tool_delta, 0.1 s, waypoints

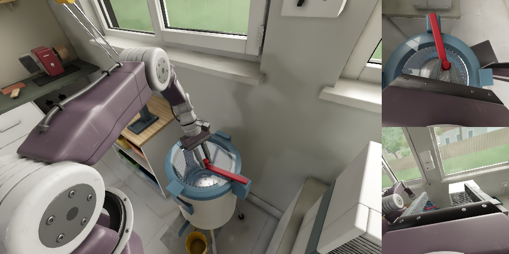R 3 87 -262, 57 12 81, 82 0 -57, 110. L -10 593 412, 25 90 -36, -82 -1 -57, 24. Camera 1438, -8 68 73, 99 12 0

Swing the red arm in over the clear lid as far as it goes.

R500501503500500500500 L491470496495499512495
